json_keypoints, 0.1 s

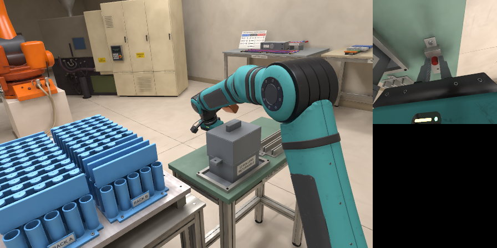R 578 -623 7, -13 -32 -94, 92 -38 0, 22. Camera 211 358 536, 43 -82 -38, -90 -44 -8
{"arm": {"points": [593.8, -585.4, 119.4, 558.5, -615.6, 6.8, 597.0, -631.4, 6.7]}}

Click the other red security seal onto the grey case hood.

{"arm": {"points": [593.9, -585.0, 119.7, 568.3, -619.0, 7.1, 586.7, -626.8, 7.0]}}
